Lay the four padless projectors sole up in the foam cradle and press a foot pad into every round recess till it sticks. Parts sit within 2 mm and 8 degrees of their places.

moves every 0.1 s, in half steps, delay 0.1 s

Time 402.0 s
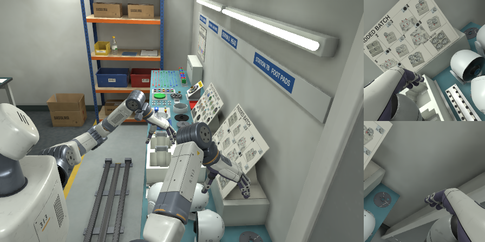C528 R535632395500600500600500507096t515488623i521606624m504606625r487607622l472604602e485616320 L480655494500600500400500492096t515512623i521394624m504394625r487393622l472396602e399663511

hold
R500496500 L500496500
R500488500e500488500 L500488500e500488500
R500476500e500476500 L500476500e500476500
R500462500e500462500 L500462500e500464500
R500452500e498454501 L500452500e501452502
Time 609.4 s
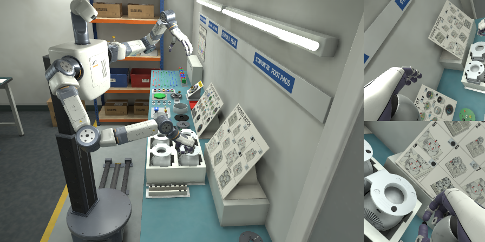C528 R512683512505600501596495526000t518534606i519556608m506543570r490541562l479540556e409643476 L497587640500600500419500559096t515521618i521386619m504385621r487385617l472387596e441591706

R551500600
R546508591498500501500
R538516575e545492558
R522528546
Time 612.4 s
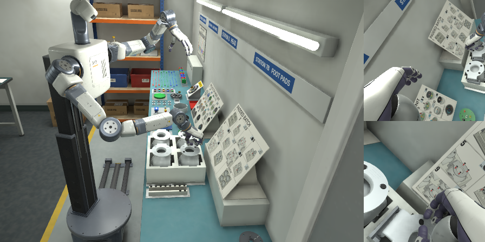C528 R522687536499600500596501526004t518533606i518561608m506543574r490541566l478540559e424642495 L497587640500600500419500559096t515521618i521386619m504385621r487385617l472387596e441591706

R493496498
hold
hold
hold
R500514500
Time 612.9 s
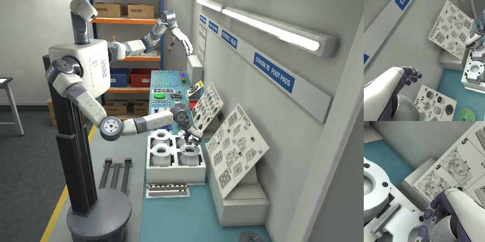C528 R521686536495600499596506526004t518533606i518561608m506543574r490541566l478540559e425641495 L497587640500600500419500559096t515521618i521386619m504385621r487385617l472387596e441591706

R500528500499500498500
R500530500
R500522500
hold
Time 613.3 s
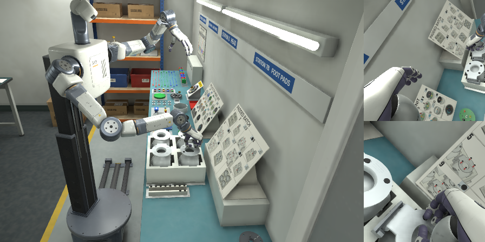C528 R521690536495600498596505526004t518533606i518561608m506543574r490541566l478540559e425642496 L497587640500600500419500559096t515521618i521386619m504385621r487385617l472387596e441591706

hold
hold
hold
R497482497i500501501
R494460489
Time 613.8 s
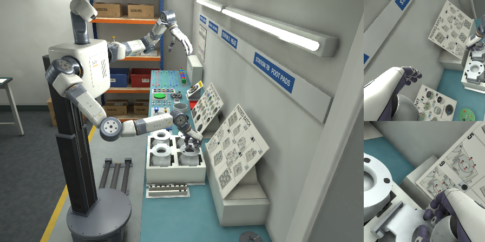C528 R521690536496600499596504526004t518533606i518561607m506543574r490541566l478540559e425643496 L497587640500600500419500559096t515521618i521386619m504385621r487385617l472387596e441591706

R486454455500500497500
R473470416502500496500
R463486388502500493500
R459494381504500492500
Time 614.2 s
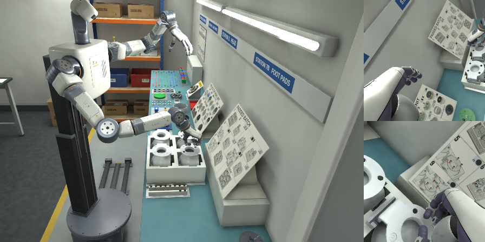C528 R518684529497600498596503526005t518533606i518562608m506543574r490541566l478540559e421642489 L497587641500600499419500559096t515521618i521386619m504385621r487385617l472387596e441591706

R459496378504500492500e431494419
R461502380502500493500
R462514384502500493500
R463534396503500495500
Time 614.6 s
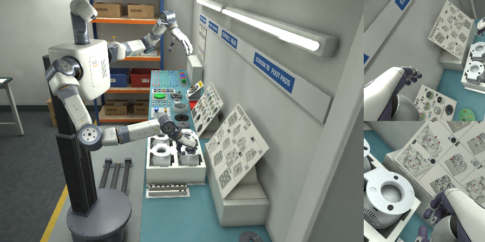C528 R511683505502600500597498526005t518533606i518562608m506543574r490541566l478540559e408641474 L497587640500600500419500559096t515521618i521386619m504385621r487385617l472387596e441591706

R472568422502500496500
R483598451
R493618479
R499622493
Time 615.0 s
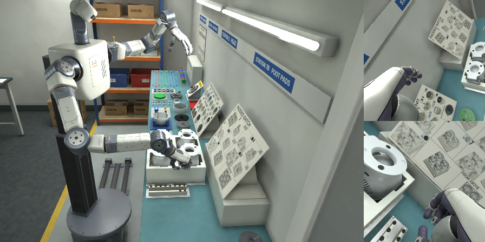C528 R505694490505600502596494526005t518533606i518562608m506543574r490541566l478540559e399643469 L497587640500600500419500559096t515521618i521386619m504385621r487385617l472387596e441591706

R500608500
R498584501
R498548501
R498522501
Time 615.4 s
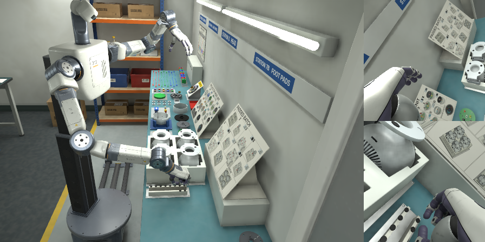C528 R505715489505600502596495526005t518533606i518562608m506543574r490541566l478540559e401648476 L497587640500600500419500559096t515521618i521386619m504385621r487385617l472387596e441591706

hold
hold
hold
hold
R500516500502500499500
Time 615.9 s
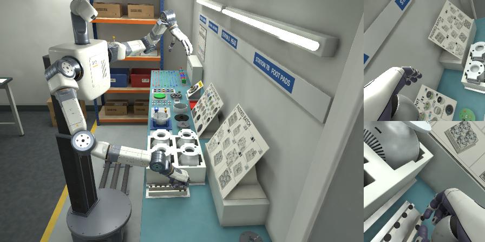C528 R505718489505600501596494526005t518533606i518562608m506543574r490541566l478540559e401649477 L497587640500600500419500559096t515521618i521386619m504385621r487385617l472387596e441591706

R500532500
R500538500
R502530499499500498500
hold
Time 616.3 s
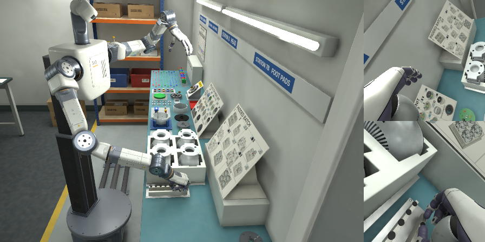C528 R505723489506600502596494526005t518533606i518562608m506543574r490541566l478540559e402650479 L497587640500600500419500559096t515521618i521386619m504385621r487385617l472387596e441591706

R500508500
hold
hold
Rt500500501
Rt499504501i500495500
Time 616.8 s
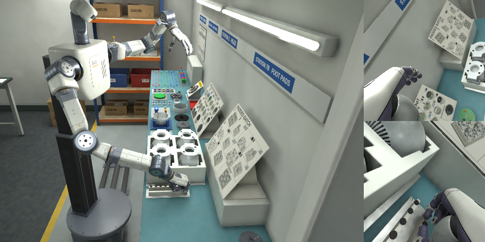C528 R505724489507600502596493526004t518533605i518562608m506543574r490541566l478540559e402651480 L497587640500600500419500559096t515521618i521386619m504385621r487385617l472387596e441591706

Rt500504501
Ri501495500
Rt500498501i501495500
Rt500498500i500498499
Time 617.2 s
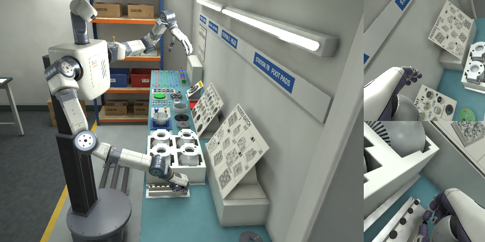C528 R505724489507600501596493526000t518536606i519557609m506543574r490541566l478540559e402651480 L497587640500600500419500559096t515521618i521386619m504385621r487385617l472387596e441591706

R500504500t500499499m500500499r500500499l501500499
Rm500500498r500500498l501500498
Rt500501500i500498499r500500497
Rm500500498
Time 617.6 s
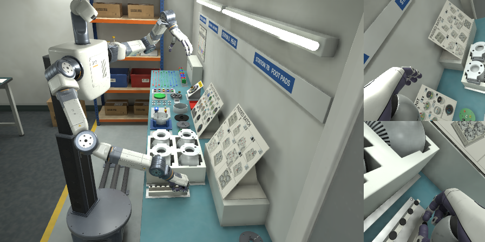C528 R505724489507600502596493526001t518534605i519556608m506543572r490541564l479540558e402651480 L497587640500600500419500559096t515521618i521386619m504385621r487385617l472387596e441591706

hold
hold
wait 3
R500500500
hold
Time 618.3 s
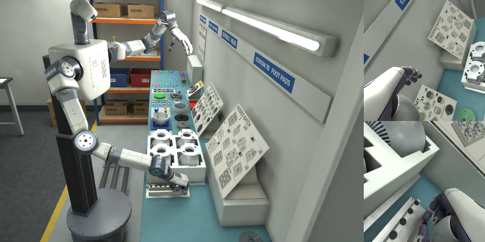C528 R505724489506600502596493526000t518535606i518556608m506543571r490541563l479540557e402651480 L497587640500600500419500559096t515521618i521386619m504385621r487385617l472387596e441591706

R500498500
hold
R500496500
R500494500
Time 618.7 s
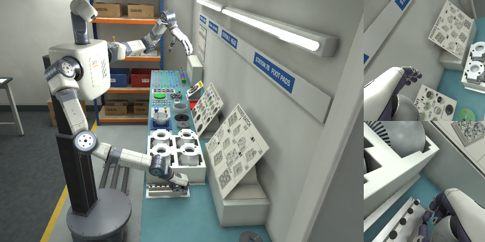C528 R505724489506600501596494526000t518534606i519556608m506543571r490541563l479540557e402651480 L497587640500600500419500559096t515521618i521386619m504385621r487385617l472387596e441591706

R502492499
R502492499
R500482500
R500464500
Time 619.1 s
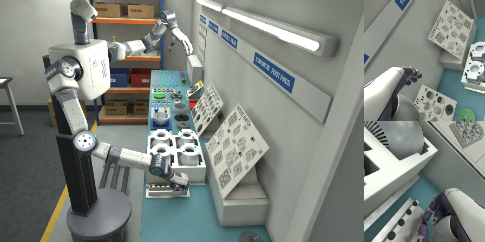C528 R505722489506600502596493526000t518534606i519556608m506543571r490541563l479540557e402650479 L497587640500600500419500559096t515521618i521386619m504385621r487385617l472387596e441591706

R500438500
R500414500
R500398500e489468458
R500390500
